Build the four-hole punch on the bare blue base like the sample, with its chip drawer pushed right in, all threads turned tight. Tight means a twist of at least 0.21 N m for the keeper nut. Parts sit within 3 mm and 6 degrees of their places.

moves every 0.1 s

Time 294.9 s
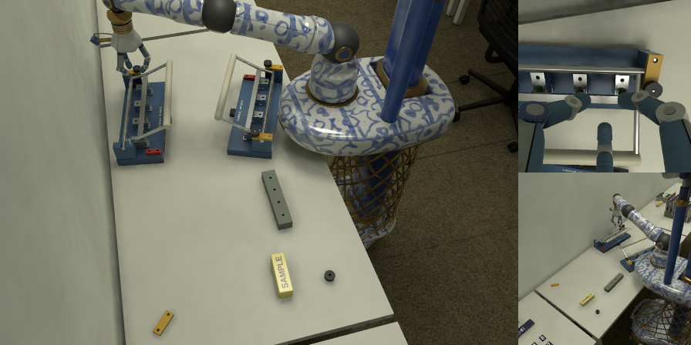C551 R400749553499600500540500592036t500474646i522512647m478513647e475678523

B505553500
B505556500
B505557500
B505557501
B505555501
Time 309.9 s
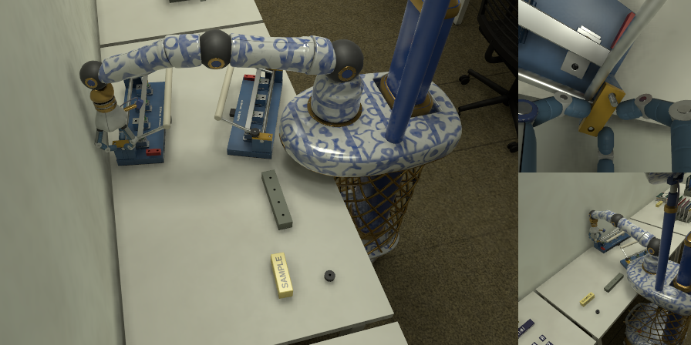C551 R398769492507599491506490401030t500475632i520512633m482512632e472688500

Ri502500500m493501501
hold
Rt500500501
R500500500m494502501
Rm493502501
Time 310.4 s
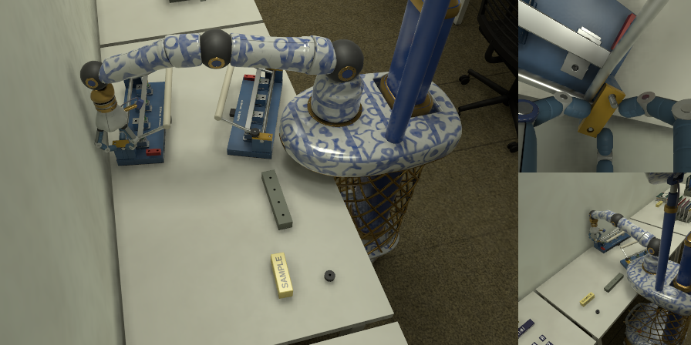C551 R398769492507599491506490401033t500476632i522512633m480512633e473688500

R500500499
R501500499
R501499499
R501494500
R501486500m497500500
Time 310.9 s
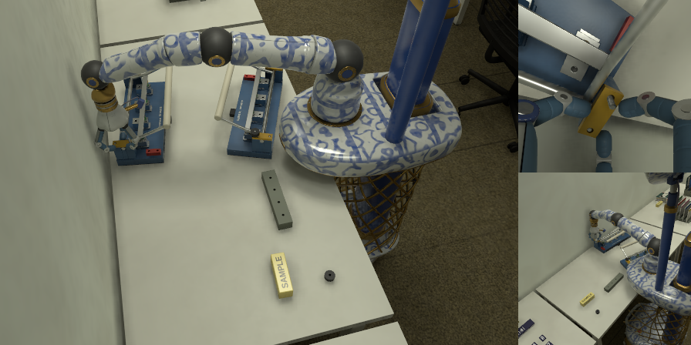C551 R398768492507599491506490401035t500475633i522512633m476513633e473686500

R505479501m499500500
R511478503
R517479504m503500500
R523480506m504499500
R520485505
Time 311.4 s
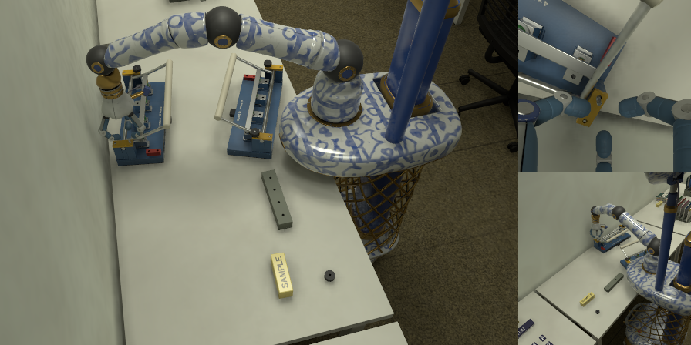C551 R406757494507599490506490401035t500475633i522512633m476513633e479669499

R510493503
hold
hold
R500499500
hold
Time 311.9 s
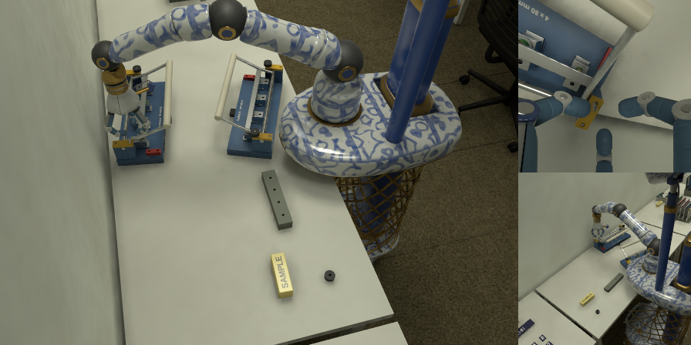C551 R408755495507599491506490401034t500475633i522512633m478512633e481666500

hold
R499499500
hold
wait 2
Rt500498502i501501502m499501502
Rt500486510i512507510m488507510
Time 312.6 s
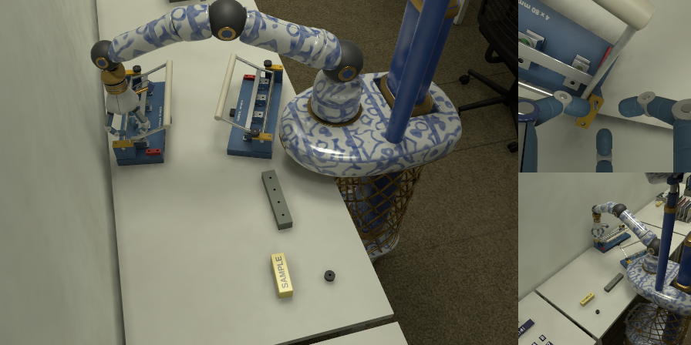C551 R408755495507599491506490401036t500474634i523513634m477513634e481666500

Rt500467515i530518516m470518515
Rt500453512i541524512m459524512
Rt500458504i537521504m463522504
Rt500474498i523513498m477513498
hold
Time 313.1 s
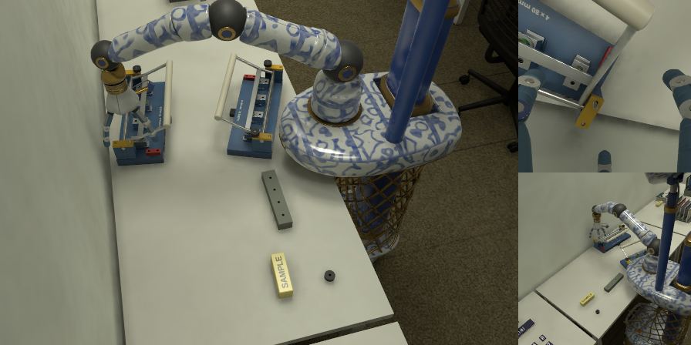C551 R408755495507599491506490401142t500420648i569540648m431540648e481666500

hold
hold
R519495487500490501500t500508500i496498500m504498500e513481489
R537491473499480502500t500513500i491495500m509495500e526463484
R544489468499477503500t500512500i490495500m510495500e530461486
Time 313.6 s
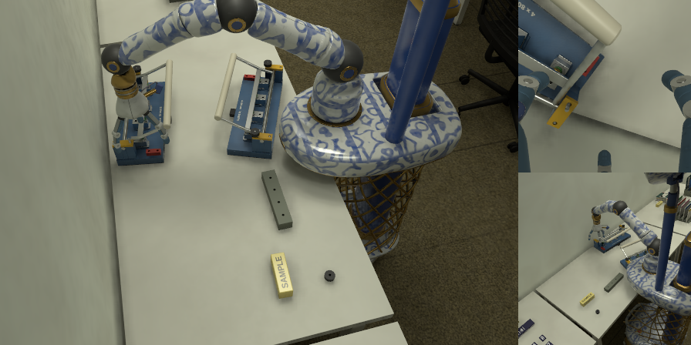C551 R416753489507599491521490403135t500426647i566538647m434538647e486658496

R543493470500477503500t500508499i491495499m509495499
R543497470500476502500t500505499i491495499m509495499
R544499469500476502500t500504500i491495500m509494500
R543503469499477502500t500505500i490494500m510494500
R542506470499477501500t500507500i490494500m511494500
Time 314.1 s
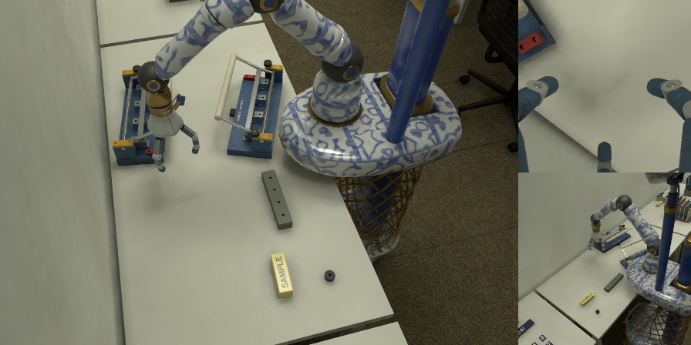C551 R442752470505600493566491425103t500437647i550529647m450529647e502642491

R542507470500477501500t500508500i490494500m510494500
R543507470500477501500t500508500i490494500m511494500
R543508470500477502500t500508500i490494500m511494500
R543508469500477502500t500508500i490494500m510494500
R542507469500477501500t500508500i489494500m510494500
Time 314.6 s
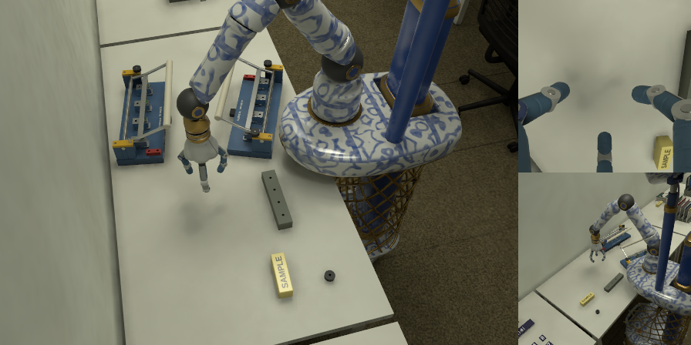C551 R466757453504600495592495461071t500450646i535520647m465520647e512637487

R543508469499476501500t500510500i490494500m509495500
R543508469499477501500t500512500i495497500m504498500e515497486
R543507470500477501500t500512500i496498500m504498500
R543507470500477502500i499500500m501500500
R543508470500477501500t500505499i489494497m511494497
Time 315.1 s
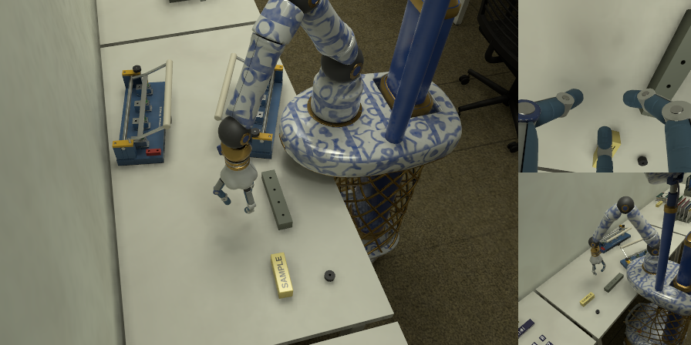C551 R490761435503600496600498506050t500465646i527516647m473516647e520635479

R543508469500476501500t500502500i499499500m501499500
R542508469500477501500t500503499i497498499m503498499
R543508469500477501500t500511497i491495496m509495496
R543508470500476501500t500502501i503502501m497502501
R543508470500477501500
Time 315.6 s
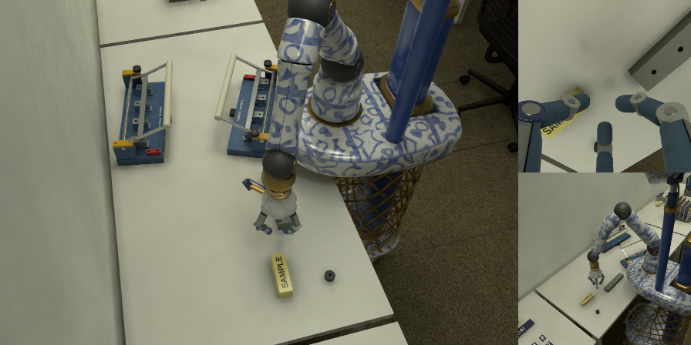C551 R514766418502600499587499550036t500472646i521512645m479513645e526638469

R543507470499477501500t500496502
R543507469500476500500e515510478
R541508470500477500500
R540509471500479500500
R536510474500481500500
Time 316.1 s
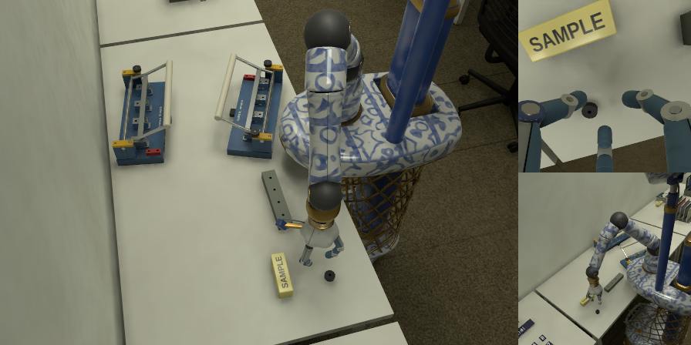C551 R537771402501600500558499582046t500469647i527515647m473516647e534645456

R530513479500484501500
R522514485499488501500
R511509493499493500500
R503502498
hold
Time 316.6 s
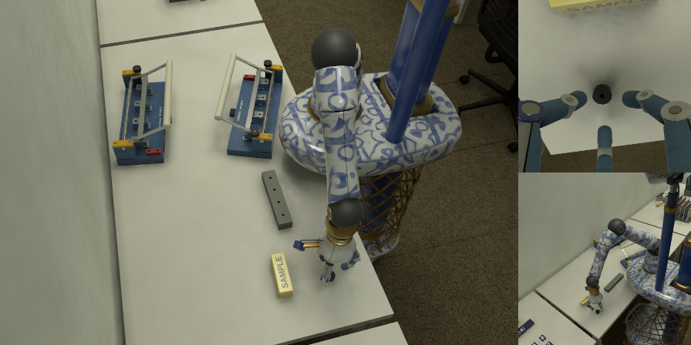C551 R544775396500600500545500590046t500469647i527516647m473516647e537651449

hold
R499512499
R498522498
R499522498
R500516499
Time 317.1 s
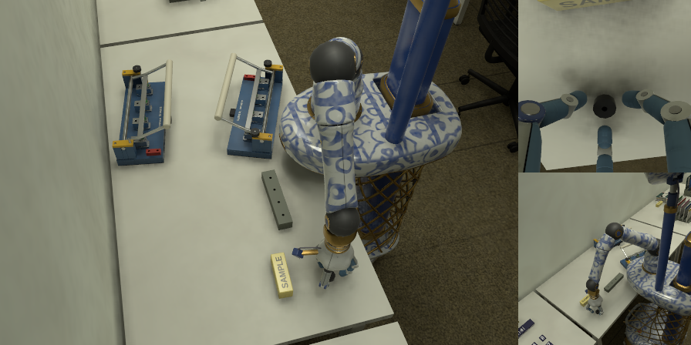C551 R544783395500600500545500590046t500469647i527516647m473516647e536656445

R500508501
hold
hold
hold
Rt500505500i495497500m504497500
hold
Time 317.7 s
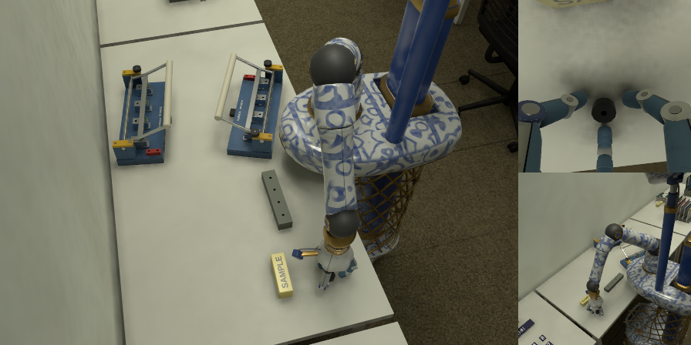C551 R544785395500600500545500589044t500470647i526515647m474515647e537657444

Rt500505500i495497500m504497500
Rt500505500i495497500m505497500
Rt500505500i495497500m505498500
Rt500505500i495497500m505498500
Rt500505500i495497500m505497500
